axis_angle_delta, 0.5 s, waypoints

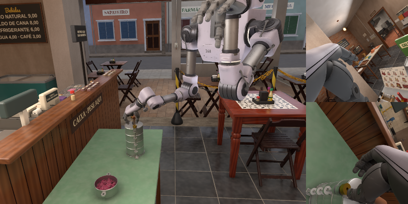R 379 -398 1052, -20 -24 -95, 76 -65 0, 36, tips 15 21 125, 23 72 125, 5 73 125, -11 41 66, -27 37 59. L 566 291 1588, 57 5 -82, -82 -2 -57, 96, tips 15 12 123, 26 -105 124, 5 -106 125, -16 -106 122, -40 -102 103. Base. Camera 1082 676 1601, -60 -74 -31, -77 64 -3

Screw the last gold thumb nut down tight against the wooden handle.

right position: -0.9 0.2 -0.2; rotation: 0.01 0.01 1.00 33.2; gripper: 3.6; thumb: 0.0 0.0 0.0; index: 0.0 0.0 0.0; ring: 0.0 0.0 0.0; little: 0.0 0.0 0.0
left position: 0.0 0.0 0.0; rotation: 0.78 0.56 0.27 0.1
base: 0.0 0.0 0.0
